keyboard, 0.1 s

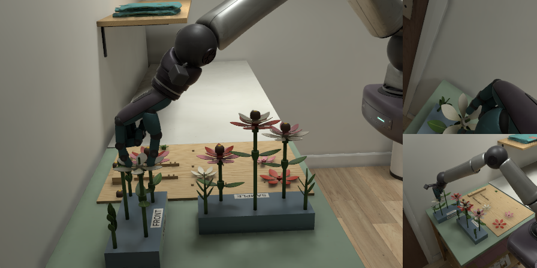R -130 325 781, -1 100 -7, -100 -1 -1, 14, tips 15 26 126, 15 66 127, 7 44 69, -10 40 61, -22 40 55. Base. Camera 532, -1 33 94, 100 4 0

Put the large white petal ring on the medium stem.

> x14 thumb 0 -6 1 index 0 6 1 ring 0 1 1
